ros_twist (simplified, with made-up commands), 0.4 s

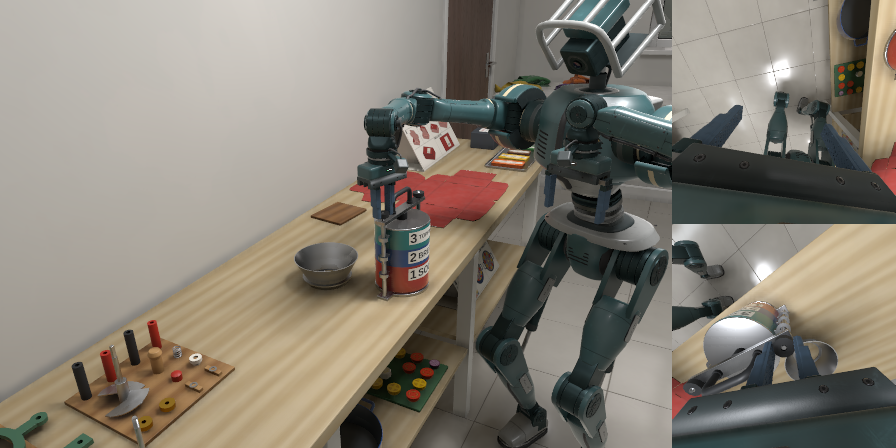R 589 -143 1035, 0 0 -100, 100 8 0, 27. L 313 161 1061, 0 0 -100, 0 -100 0, 110. Base. Camera 1310 793 1526, -49 -77 -40, -83 55 -5

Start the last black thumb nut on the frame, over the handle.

right_twist: {linear: {x: 0.000, y: 0.000, z: 0.000}, angular: {x: 0.00, y: 0.00, z: -2.19}}
right_gripper: {position: 0.020}
left_twist: {linear: {x: 0.000, y: 0.000, z: 0.000}, angular: {x: 0.00, y: 0.00, z: 0.00}}
left_gripper: {position: 0.110}
cmd_vel: {linear: {x: 0.000, y: 0.000}, angular: {z: 0.000}}
